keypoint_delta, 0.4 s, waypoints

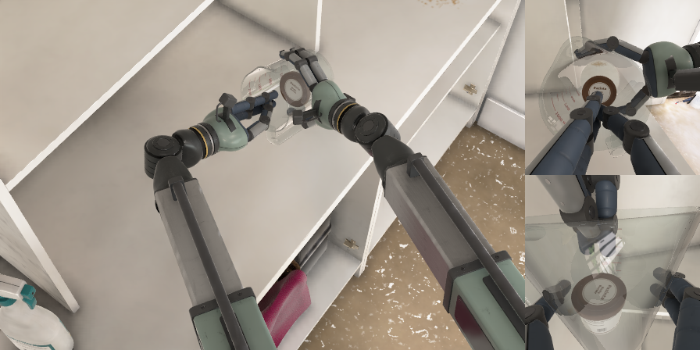R 33 1103 883, -56 36 75, -4 -91 41, 106, tips 0 -64 145, 12 61 146, -12 58 147. L -3 1096 817, 75 27 60, 63 -3 -77, 0, tips 0 -18 141, 12 -22 158, -12 -22 158. Camera 2083, -2 85 52, 100 2 0

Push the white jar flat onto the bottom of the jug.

R503500503486483498504516497t500527502i500479502m500479501 L435477461500499499500499499t500485484i500508499m500507499
